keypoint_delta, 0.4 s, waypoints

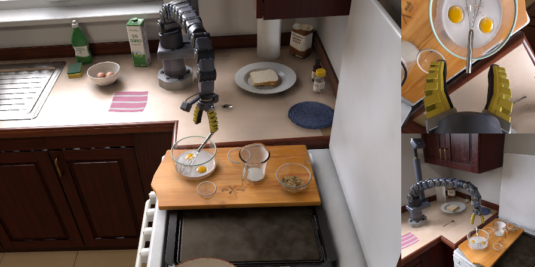R -43 830 1089, -8 99 -11, -68 2 73, 55. Camera 1929, -4 62 78, 100 7 0

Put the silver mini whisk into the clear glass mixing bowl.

R551464545471485445435481480
